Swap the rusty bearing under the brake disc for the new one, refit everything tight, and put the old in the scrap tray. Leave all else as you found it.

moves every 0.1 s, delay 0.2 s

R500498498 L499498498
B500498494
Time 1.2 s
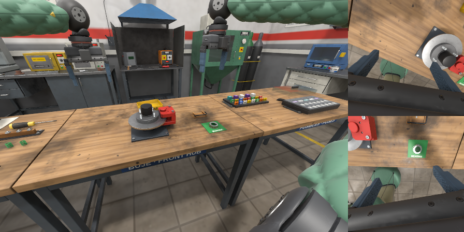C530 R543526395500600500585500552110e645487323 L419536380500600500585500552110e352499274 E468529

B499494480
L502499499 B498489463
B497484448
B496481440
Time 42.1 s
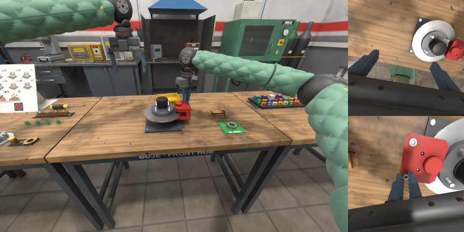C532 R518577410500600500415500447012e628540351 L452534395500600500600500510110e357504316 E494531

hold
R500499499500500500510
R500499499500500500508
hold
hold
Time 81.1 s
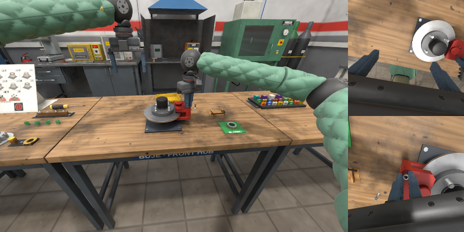C532 R519577394500600500418500443012e634542347 L452534395500600500600500510110e357504316 E494531

hold
R499498499500500500510
R499498499500500500508
hold
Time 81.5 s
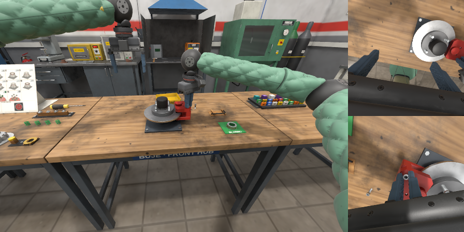C532 R519577394500600500425500434012e634543347 L452534395500600500600500510110e357504316 E494531

hold
R500499499500504500500
R500499499500523500500
R500499499500543500500e498497501
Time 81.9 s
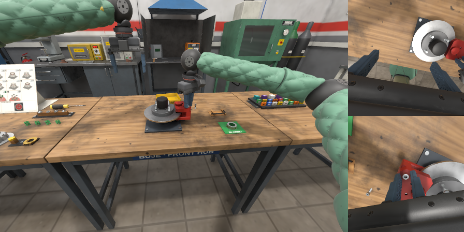C532 R519577394500600500425500434020e634543347 L452534395500600500600500510110e357504316 E494531

R500498499500552500500
R500498499500555500500e499494500
R500499499500555500500
R500498499500555500500
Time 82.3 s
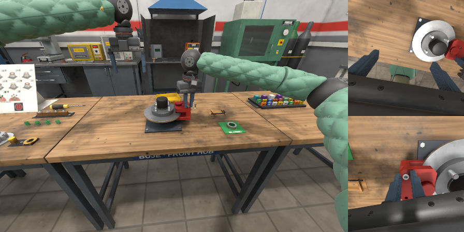C532 R519577394500600500402500480020e634541347 L452534395500600500600500510110e357504316 E494531

R500498499500556500500e497495501
R500498499500555500500
R499498498500555500500e496493501
R499499498500556500500
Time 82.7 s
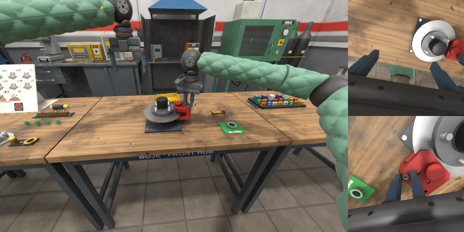C532 R519577394500600500418500557020e635538346 L452534395500600500600500510110e357504316 E494531

R500498499500555500500
R500499499500556500500e495494502
R500499499500555500500
R499498499500555500500e496493501
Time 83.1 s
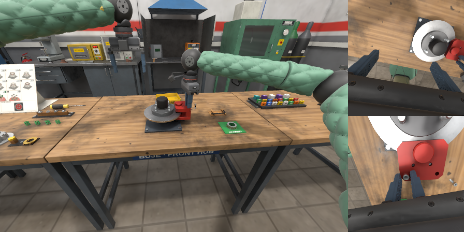C532 R519576394500600500484500599020e635535345 L452534395500600500600500510110e357504316 E494531

R500499499500556500500
R500498499500556500500e496493501
R500498499500556500500
R500498499500556500500e496493501
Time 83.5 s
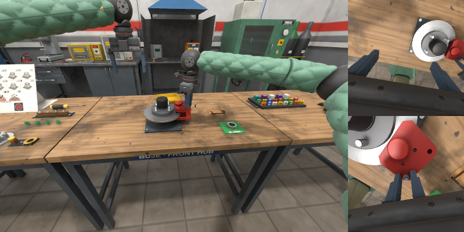C532 R519577394500600500560500580020e635531344 L452534395500600500600500510110e357504316 E494531

R500499499500555500500
R500498499500556500500e495493501
R499498499500556500500
R499498499500554500500e497492500
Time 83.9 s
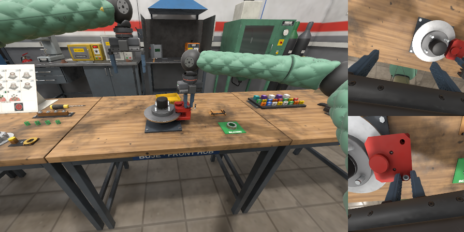C532 R519577394500600500599500512020e635527344 L452534395500600500600500510110e357504316 E494531

R500498499500556500500
R500498499500556500500e496491500
R500499498500555500500
R500498499501552500500
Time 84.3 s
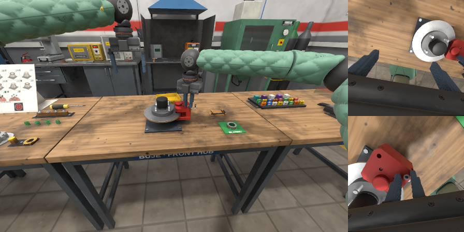C532 R519577394500600500577500437020e634523342 L452534395500600500600500510110e357504316 E494531

R500499499501532500500e496496501
R500498499500512500500
hold
R500498499500500500480
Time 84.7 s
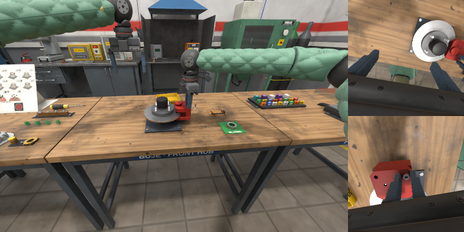C532 R519577394500600500521500402020e634519341 L452534395500600500600500510110e357504316 E494531

hold
hold
R499499499
hold
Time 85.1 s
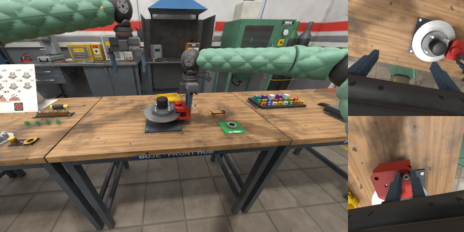C532 R519576394500600500519500402018e634518341 L452534395500600500600500510110e357504316 E494531

hold
R499499499500496500500
R499499499500478500500
R499499499500458500500e499513506
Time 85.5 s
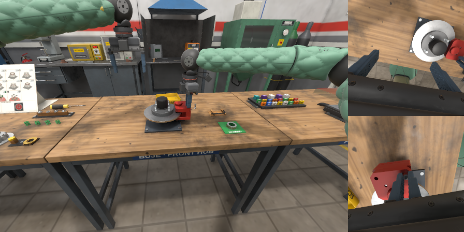C532 R519576394500600500519500402011e633518341 L452534395500600500600500510110e357504316 E494531

R499499499500447501500
R499499499500444501500e498514506
R499499499500444500500
R499499499500444500500e497512506
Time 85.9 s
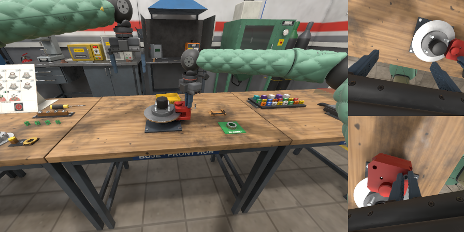C532 R519577394500600500564500423011e634522342 L452534395500600500600500510110e357504316 E494531

R499499499500445500500
R499499499500445500500
R499499499500444500500e497514506
R499499499500444500500
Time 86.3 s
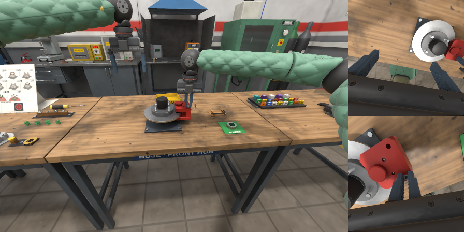C532 R519576394500600500600500493011e634526343 L452534395500600500600500510110e357504316 E494531

R499499499500444500500e498512505
R499499499500444500500
R499499499500444500500e497512505
R499499499500445500500
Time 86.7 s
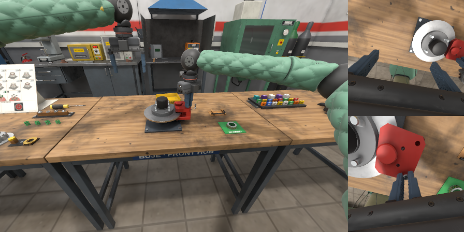C532 R519576394500600500574500567011e635530344 L452534395500600500600500510110e357504316 E494531

R499499499500446500500e497512505
R499499499500444500500
R499499499500445500500e496511505
R499499499500445500500
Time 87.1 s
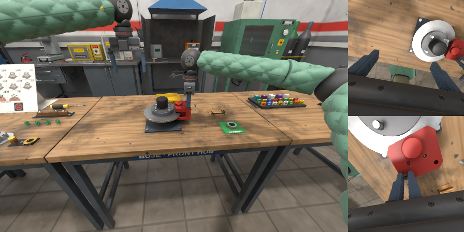C532 R519576394500600500503500600011e635534345 L452534395500600500600500510110e357504316 E494531

R499499499500445500500e495510505
R500499499500444500500
R499499499500444500500e495510505
R499499499500445500500
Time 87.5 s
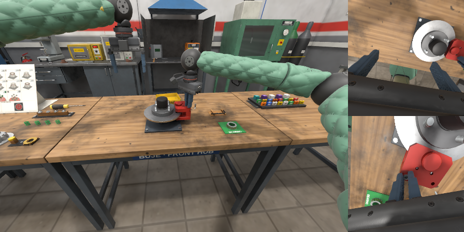C532 R519576394500600500430500571011e634537346 L452534395500600500600500510110e357504316 E494531

R499499499500444500500e497510504
R499499499500445500500
R499499499500444500500e496509504
R499499499500448500500
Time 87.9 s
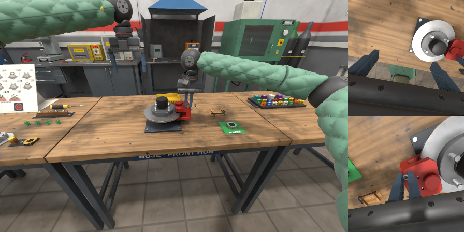C532 R519576394500600500400500499011e634540347 L452534395500600500600500510110e357504316 E494531

R499499499500468500500
R499499499500488500500
R499499499500498500500
hold
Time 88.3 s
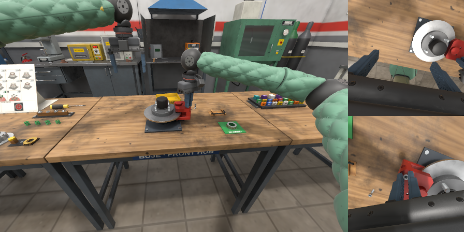C532 R519576394500600500423500436011e634543347 L452534395500600500600500510110e357504316 E494531

hold
R499499499500501500510
hold
hold
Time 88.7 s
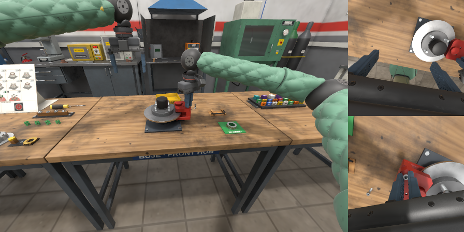C532 R519576394500600500425500434011e634543347 L452534395500600500600500510110e357504316 E494531

hold
R500498499500504500500
R500498499500522500500
R500498499500543500500e498496501
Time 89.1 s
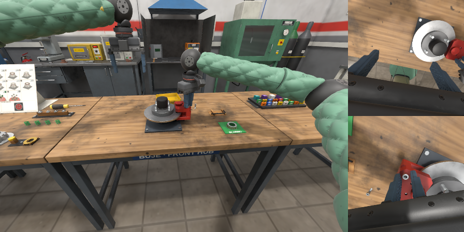C532 R519576394500600500424500435021e634543347 L452534395500600500600500510110e357504316 E494531

R500499499500553500500
R500498499500554500500e499494500
R500499499500556500500
R500498499500556500500
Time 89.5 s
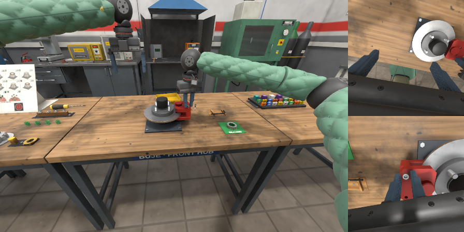C532 R519576394500600500402500479021e634541347 L452534395500600500600500510110e357504316 E494531

R500499499500556500500e497496501
R500498499500555500500
R499498499500554500500e497494501
R499499499500555500500
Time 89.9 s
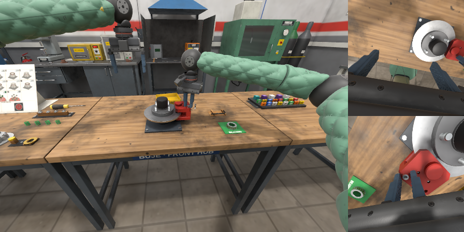C532 R519577394500600500418500557021e634538346 L452534395500600500600500510110e357504316 E494531

R500498499500556500500e497495501
R500499498500555500500
R500498499500556500500e496493501
R500498499500555500500
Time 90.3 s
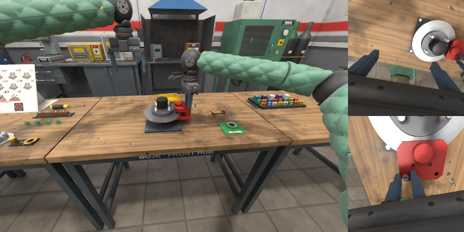C532 R519576394500600500483500599021e635535345 L452534395500600500600500510110e357504316 E494531

R500498499500556500500e496493501
R500499498500555500500
R499498499500555500500e496493501
R499499499500555500500
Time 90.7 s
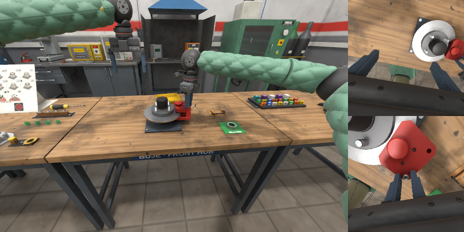C532 R519577394500600500560500580021e635531344 L452534395500600500600500510110e357504316 E494531

R500498499500555500500e495493501
R500498499500555500500
R500498499500555500500e496493501
R500499499500556500500
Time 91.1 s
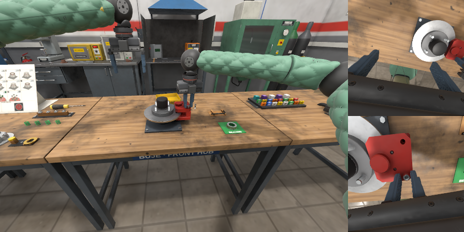C532 R519577394500600500599500512021e635527344 L452534395500600500600500510110e357504316 E494531

R500498499500556500500e496491500
R500499499500554500500
R500498499500556500500e496492500
R500498499500552500500
